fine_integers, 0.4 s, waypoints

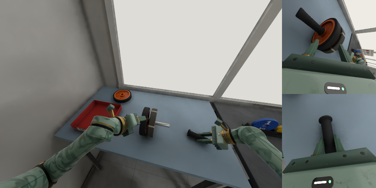R 485 -283 20, 22 63 -74, 95 -32 0, 31. L 428 81 173, 67 -40 -63, 13 -77 63, 65. Base. Head 10 38. Camera 149 16 572, 77 14 -62, 18 -98 0
48517,-28332,1958,-21111,-15189,-8128,3120,42845,8084,17305,23571,4743,8539,6503,0,0,0,1759,6653

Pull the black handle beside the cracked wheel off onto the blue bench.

48475,-28366,1823,-21107,-15172,-8123,6221,45890,13804,14727,21468,7596,5122,6504,-5,-6,0,1756,6656
